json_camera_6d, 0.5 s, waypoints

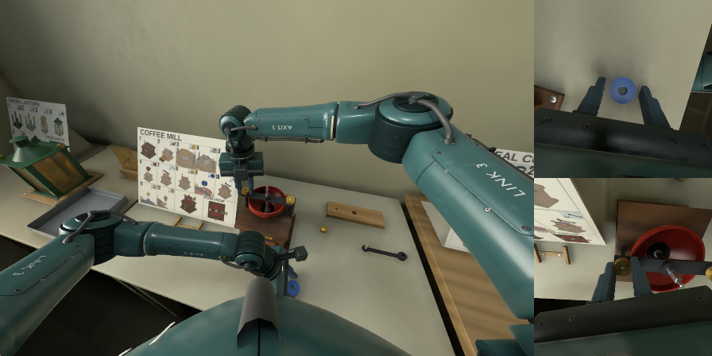R -64 36 527, 1 75 66, 100 -2 2, 23. L 69 296 484, 50 70 51, -15 65 -74, 50. Base. Head -2 41. Camera 557, 0 -75 -66
{"right": {"position": [-0.064, 0.036, 0.527], "rotation": [-0.029, -0.662, 0.749, 1.000, -0.023, 0.019], "gripper": 0.023}, "left": {"position": [0.069, 0.296, 0.484], "rotation": [0.852, -0.295, -0.432, -0.152, 0.651, -0.744], "gripper": 0.050}, "base": [0.000, 0.000, 0.000], "head": [-0.031, 0.719]}

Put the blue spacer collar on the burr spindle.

{"right": {"position": [-0.063, 0.035, 0.528], "rotation": [-0.022, -0.666, 0.746, 1.000, -0.019, 0.012], "gripper": 0.034}, "left": {"position": [0.069, 0.298, 0.485], "rotation": [0.857, -0.289, -0.427, -0.152, 0.650, -0.744], "gripper": 0.001}, "base": [0.000, 0.000, 0.000], "head": [-0.030, 0.719]}
